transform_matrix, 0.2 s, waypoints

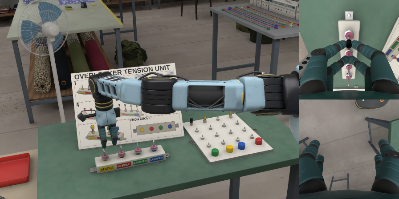R 361 -307 279, 0 0 -100, 0 100 0, 112, tips 19 -66 131, 19 66 131, -19 66 131, -19 -66 131. L 285 699 105, 0 0 -100, 96 29 0, 6, tips 19 11 131, 19 -12 131, -19 -7 130, -19 6 130. Base. Camera -801 492 770, 90 5 -42, 3 -100 -5
right matrix: -1.000 0.001 -0.002 0.361 0.001 1.000 0.000 -0.307 0.002 0.000 -1.000 0.279; gripper: 0.112; thumb: 0.019 -0.066 0.131; index: 0.019 0.066 0.131; middle: -0.019 0.066 0.131; ring: -0.019 -0.066 0.131
left matrix: -0.287 0.958 -0.001 0.285 0.958 0.287 -0.001 0.699 -0.001 -0.001 -1.000 0.105; gripper: 0.006; thumb: 0.019 0.011 0.131; index: 0.019 -0.012 0.131; middle: -0.019 -0.007 0.130; ring: -0.019 0.006 0.130
base: 0.000 0.000 0.000

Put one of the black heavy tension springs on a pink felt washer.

right matrix: -1.000 0.000 -0.001 0.361 0.000 1.000 0.001 -0.307 0.001 0.001 -1.000 0.279
left matrix: -0.287 0.958 0.000 0.285 0.958 0.287 -0.001 0.699 -0.001 0.000 -1.000 0.098; gripper: 0.000; thumb: 0.019 0.006 0.130; index: 0.019 -0.004 0.128; middle: -0.019 -0.002 0.128; ring: -0.019 0.002 0.128
